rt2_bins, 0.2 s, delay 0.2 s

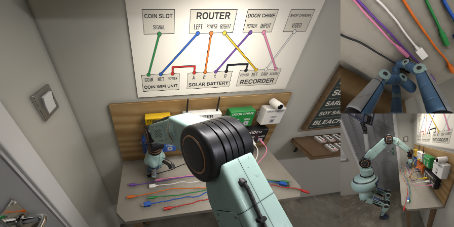R 528 212 777, -2 5 -100, -31 95 6, 12, tips 0 28 102, 7 1 145, -7 1 145. Base. Head -8 34. Camera 69 198 1428, 82 -11 -56, -13 -99 0

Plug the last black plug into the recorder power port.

0 128 128 128 128 128 128 220 128 128 128 126 130 127 129 129 127 128 128 128 128 128
